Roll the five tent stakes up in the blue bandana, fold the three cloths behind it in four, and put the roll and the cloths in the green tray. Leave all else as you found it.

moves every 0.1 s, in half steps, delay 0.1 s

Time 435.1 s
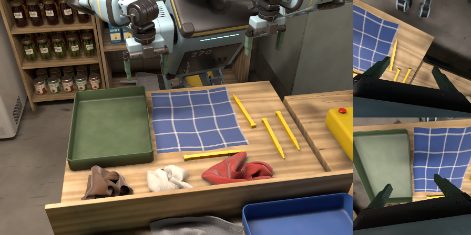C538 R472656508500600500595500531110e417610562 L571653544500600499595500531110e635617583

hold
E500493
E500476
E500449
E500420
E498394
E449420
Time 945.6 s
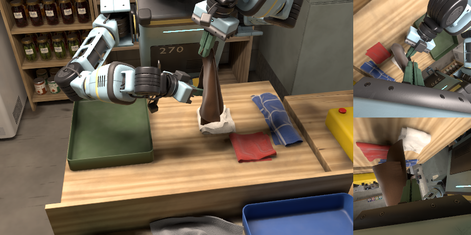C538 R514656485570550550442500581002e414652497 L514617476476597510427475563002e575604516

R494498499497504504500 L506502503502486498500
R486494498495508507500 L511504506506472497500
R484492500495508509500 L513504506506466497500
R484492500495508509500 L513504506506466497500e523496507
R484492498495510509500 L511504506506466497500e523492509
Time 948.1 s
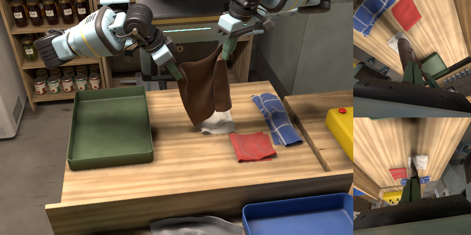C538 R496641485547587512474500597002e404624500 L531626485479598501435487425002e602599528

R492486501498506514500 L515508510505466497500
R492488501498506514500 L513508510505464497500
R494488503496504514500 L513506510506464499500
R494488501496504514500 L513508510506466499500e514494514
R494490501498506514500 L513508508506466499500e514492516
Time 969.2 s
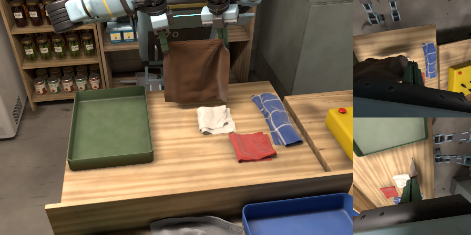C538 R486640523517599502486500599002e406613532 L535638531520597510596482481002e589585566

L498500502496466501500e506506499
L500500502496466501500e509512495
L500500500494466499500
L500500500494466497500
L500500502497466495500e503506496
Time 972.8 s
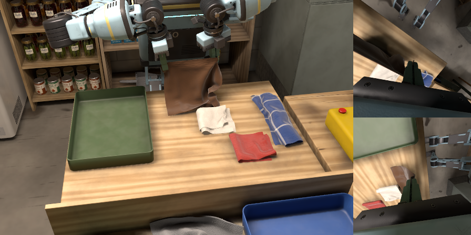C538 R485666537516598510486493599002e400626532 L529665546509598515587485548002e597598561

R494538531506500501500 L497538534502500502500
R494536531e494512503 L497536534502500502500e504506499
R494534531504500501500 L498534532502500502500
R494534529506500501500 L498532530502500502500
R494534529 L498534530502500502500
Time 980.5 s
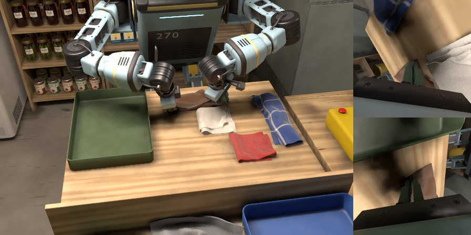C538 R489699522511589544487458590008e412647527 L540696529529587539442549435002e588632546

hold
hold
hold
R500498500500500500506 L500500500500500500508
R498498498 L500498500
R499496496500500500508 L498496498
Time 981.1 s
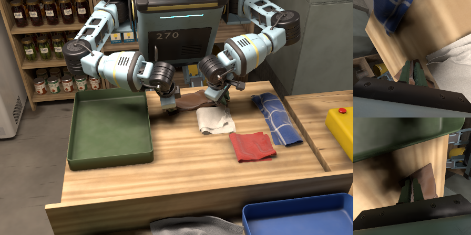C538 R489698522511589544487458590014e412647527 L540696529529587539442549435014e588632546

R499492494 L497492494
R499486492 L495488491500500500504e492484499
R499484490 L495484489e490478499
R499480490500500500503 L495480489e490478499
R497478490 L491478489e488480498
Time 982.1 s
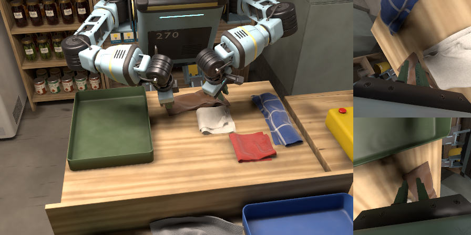C538 R487689517511590543489458590022e412642527 L537687525528588539443548434018e584624546

R478478497491518507500e475474507 L489486505489470509500
R476480497491518507503 L489486505489470509507
R474480498493516505500 L489486505489470509500
R474480498493516505500 L490486503489470509500
R476480499491518505500 L490486503489470509500
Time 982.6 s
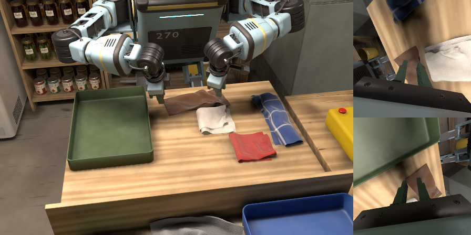C538 R480682516513593534507465593025e403636530 L534682526509593534462535414025e593622550

R476480499491518507504 L492486503489472509503e524482515
R474478498493518507500 L492486503489472509500e528484518
R474478498493516505500 L490486503489470509500e528488518
R476480497493516505500 L490488501491470509500
R474480496493518507503 L490486501489470509504
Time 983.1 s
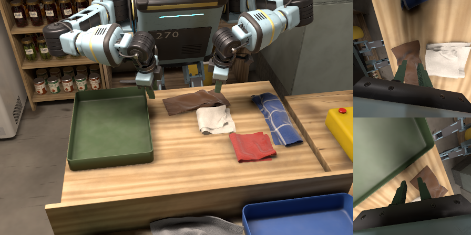C538 R474677515513596525524473593029e396631533 L531679526493597524485523404028e600618554

R472482498493518507500 L490486501489470509500
R470482498493518505500 L490486501492470503500
R468486498493518505500 L488490502496470497500
R464490495493520507503 L486494502499468492503
R464492497495520507500 L486494502499468490500e482472498
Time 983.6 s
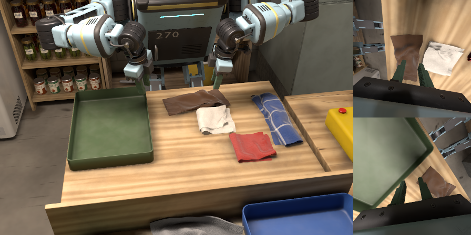C538 R465672514511598516541481589035e390628537 L528675527485598514513516402035e603615557

R464492497495520505500 L486494502499468490500
R464492497493520505500 L484494502499468492500
R462492495493520507504e473488519 L484494502499466492503
R462492497495520507500e479486519 L484492502499468492500
R462492497495520505500 L485494504499468490500
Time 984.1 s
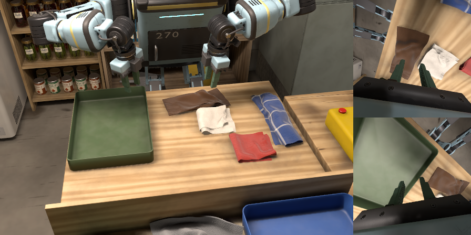C538 R455670513507599509559489580039e383626542 L524674527490599509544512411038e597609556

R462492497493520505500 L485494504499468490500
R462492497493520507503 L486494502499466492504
R464492497495520507500 L486494502499466492500
R464492495495520505500 L486492502499468490500e472474498
R462492497493518505500 L483492504499468490500e468474498
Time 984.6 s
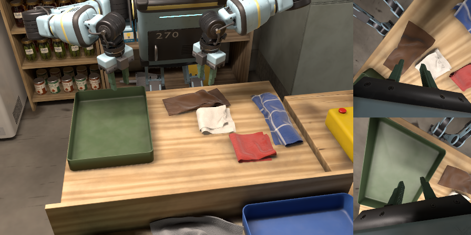C538 R445668512502600503573496568042e377625547 L520672528496600506570507429042e591603555

R470494498495514505500 L488494502499474494500e478482499
R486496498497508504500
R498498498500502502503 L500500500500498500500
R502500500500500500500
hold
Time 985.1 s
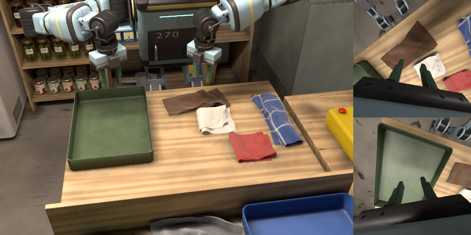C538 R440667512499600500579500561045e375625549 L518671528499600505580504440042e588601555

hold
hold
hold
L484508498498488498500
L466514497498474498503
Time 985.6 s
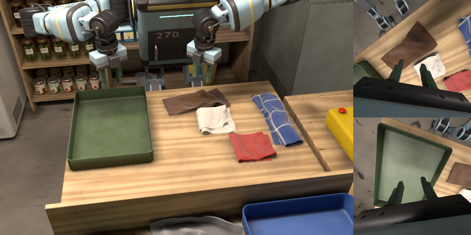C538 R441667512500600500579500561045e375625549 L517672528499600505582503442042e586601554

L458518498496468497500
L460518499496468497500
L460516499496470497500
L460516499496470497500e454492494
L462518499496468497500e454494494
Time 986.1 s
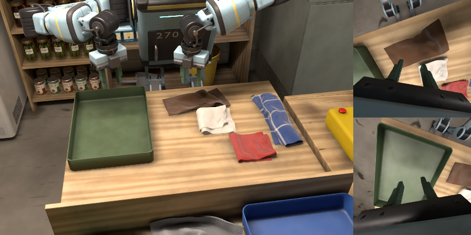C538 R441667512500600500579500561045e375625549 L505676528501600502595500469045e574600551

L464518497496468497500e456496494
L468520500498472498500e460498495
L470522500500474498500
L474522500500472498500
L474522498500472500500
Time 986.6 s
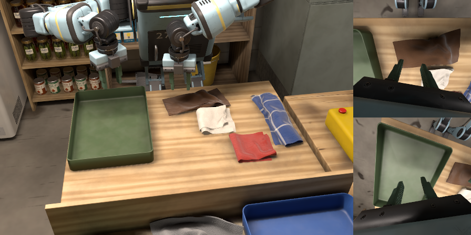C538 R441667512500600500579500561045e375625549 L497681527503600501600497493045e565600550

L476522499498472500500
L476524501498472498500
L476522501500474498500
L476520501500476498500
L486514500500484500500
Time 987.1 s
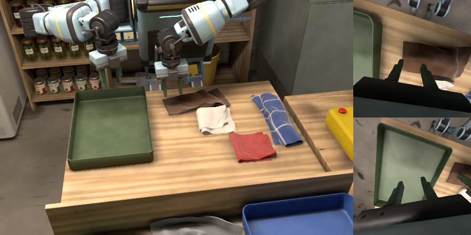C538 R441667512500600500579500561045e375625549 L490688527504600501598496521045e555603548

hold
L500500498
hold
L500502500e494494503
L498514498
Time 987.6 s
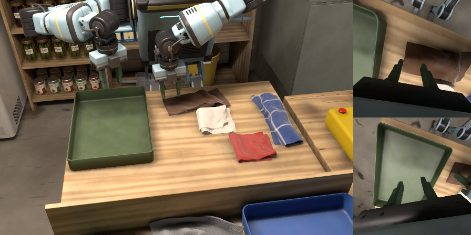C538 R441667512500600500579500561045e375625549 L489689527504600501597496524045e555604548

L496528497
L495534495
L497532495
L498526498
L498520498
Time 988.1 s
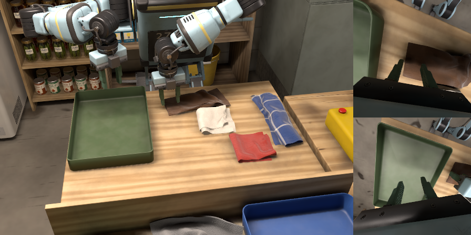C538 R441667512500600500579500561045e375625549 L489697526504600501597496524045e552608546

L498516500
L500514500
L502510500
hold
L500500500
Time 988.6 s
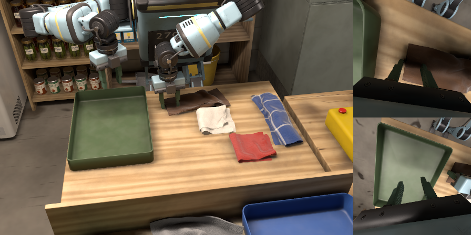C538 R441667512500600500579500561045e375625549 L489700526504600501597496524045e551609546

hold
hold
hold
hold
L500502500
hold
hold
hold
L500500500500500500496
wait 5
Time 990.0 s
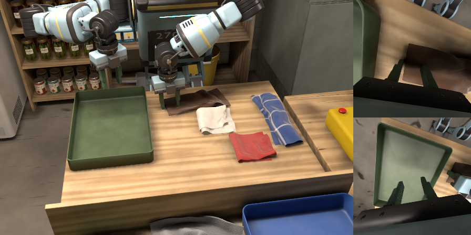C538 R441667512500600500579500561045e375625549 L489700526504600501597496524042e551610546

hold
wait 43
L500500500500500500495
hold
L502500500
hold
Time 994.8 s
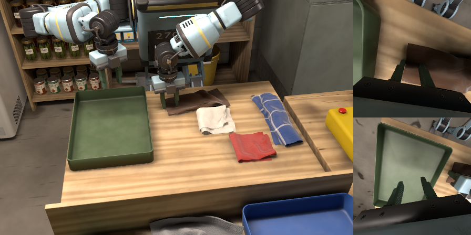C538 R441667512500600500579500561045e375625549 L489700526504600501597496524036e551610546

L500500500500500500496
L500500500
hold
hold
L500500500500500500495
hold
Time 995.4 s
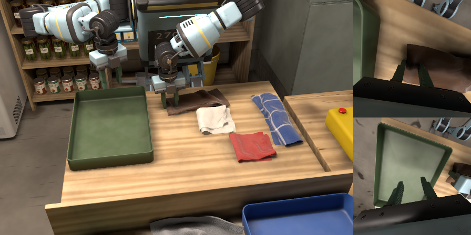C538 R441667512500600500579500561045e375625549 L489700526504600501597496524027e552610546

hold
hold
L502502500500500500497
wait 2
L500500500
L500500500500500500495
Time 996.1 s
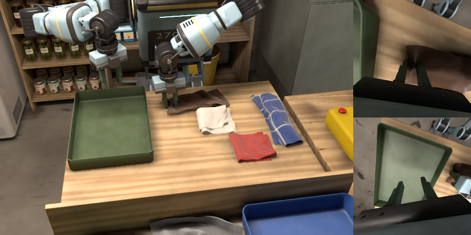C538 R441667512500600500579500561045e375625549 L489700526504600501597496524024e552610546

hold
hold
hold
L500500500500500500496
L502500500
hold
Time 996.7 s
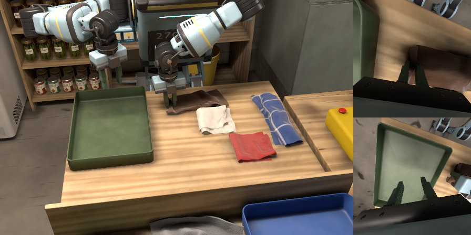C538 R441667512500600500579500561045e375625549 L489700526504600501597496524015e552609546

hold
L500502500500500500496
hold
L500500500500500500496
hold
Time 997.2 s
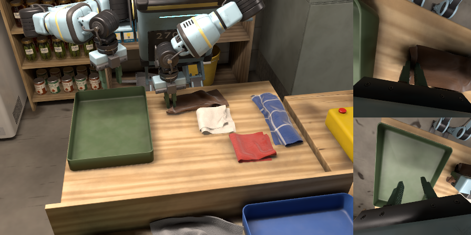C538 R441667512500600500579500561045e375625549 L489700526504600501597496524012e552609546

L502502500
hold
hold
L502500500
hold
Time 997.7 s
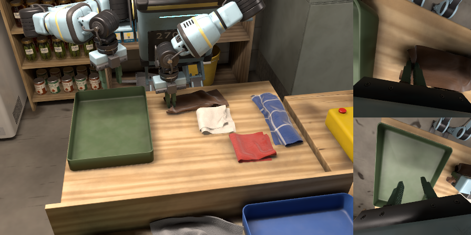C538 R441667512500600500579500561045e375625549 L489700526504600501597496524008e552609546

hold
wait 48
L504488503500500502500
L506474503499500504500
L510466503497500506500e521472509
L514466504497500506500e527468512
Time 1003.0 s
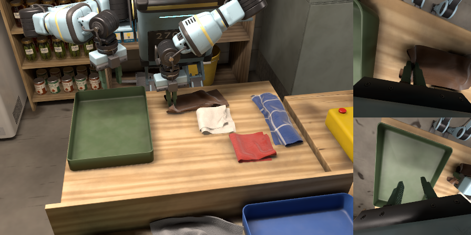C538 R440667512500600500579500561045e375625549 L490697526502600501597497524007e554608546

L517464506499498508500
L523462507499498510500
L527462506499498510500
L531466508499498510500
L531472508496498512500
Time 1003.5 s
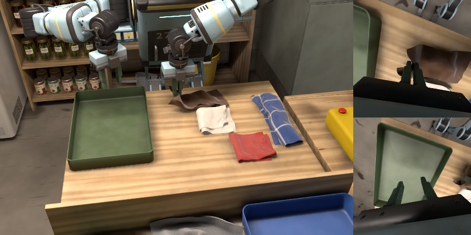C538 R441667512500600500579500561045e375625549 L496686528494600499597507525007e568599550

L531478508496496512500
L531480508499496510500
L533482509499498510500e548486521
L533484509497498510500
L529486508497496508500
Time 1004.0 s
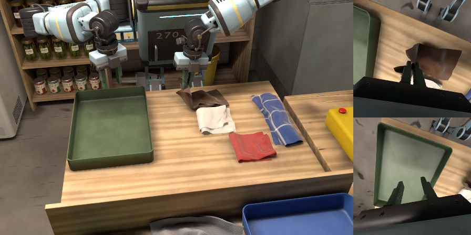C538 R441667512500600500579500561045e375625549 L504681531484599496595516527007e580596554

L518492504499498506500
hold
L500500500
hold
hold
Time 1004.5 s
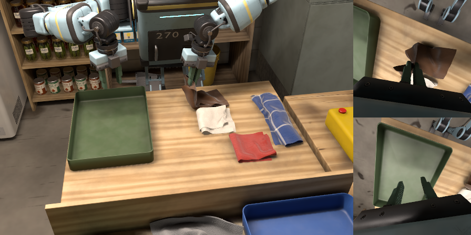C538 R440667512500600500579500561045e375625549 L508679532480598494594521528007e586595557

hold
L517504506497498508500e535516507
L535510511494498513500e571530516
L543512514494498517500e580534523
L541514514496498518500e571528528
L539518513496496518500
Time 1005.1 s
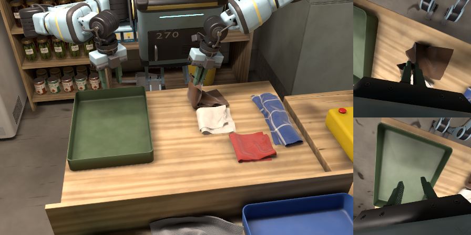C538 R441667512500600500579500561045e375625549 L515681534470595490591531528007e602602562

L537522511496496518500
L535526511494498517500
L533528511494498517500
L527526512496498516500
L523524509496498514500
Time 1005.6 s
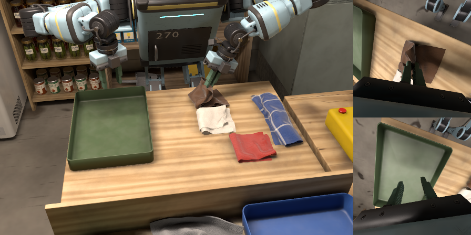C538 R441667512500600500579500561045e375625549 L525687537455588485583547528007e617611571

L517522506496498514500
L516522504496496512500
L513522506497498508500
L509520505497500506500
L506512501
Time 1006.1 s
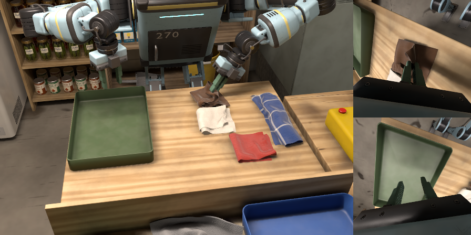C538 R441667512500600500579500561045e375625549 L529694539447583481578556528007e625619576

hold
L500500500
hold
L500500500500500500505
hold
L502498500500500500504
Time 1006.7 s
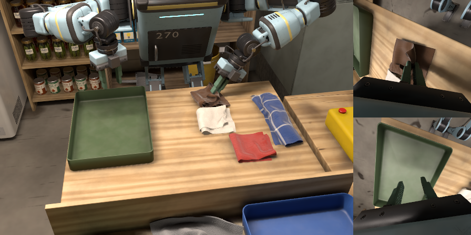C538 R441667512500600500579500561045e375625549 L530695539446582481577557528012e625619576

L504498501
L506498501
L510498503
L515498506500500500504
L517496506e519512523
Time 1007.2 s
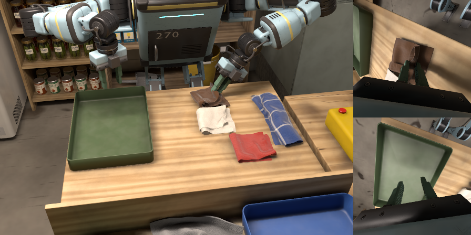C538 R441667512500600500579500561045e375625549 L532694540446582481577557528020e627620579

L519496507e519516525
L523494509e522516531
L525492509e522512533
L523490507e518508531
L520488505
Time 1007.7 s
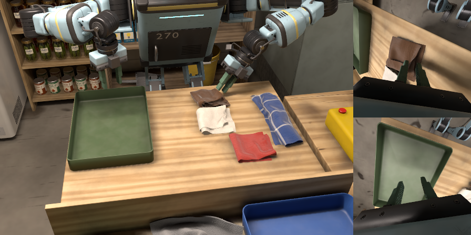C538 R441667512500600500579500561045e375625549 L538692542446582481577557528020e632623587

L516484504503500490500
L510478501507500479500
L504478499509500475500
L504476499509500475500
L504476499509500475500
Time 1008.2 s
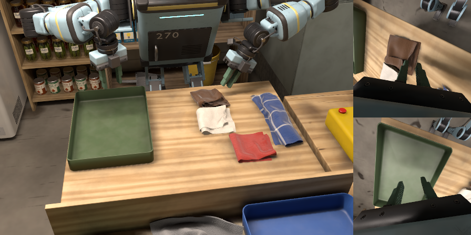C538 R441667512500600500579500561045e375625549 L541688542456589484583546530020e630618585

L504476499509500477500
L500484498504500484500
L500496498501500494500
hold
hold
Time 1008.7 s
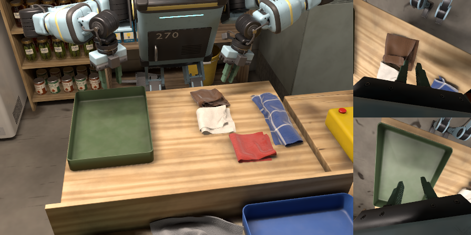C538 R440667512500600500579500561045e375625549 L541683542471595489590531532020e624610580

L500500500
hold
L496500499498508498500
L490500499497520495500
L486498500495528493497
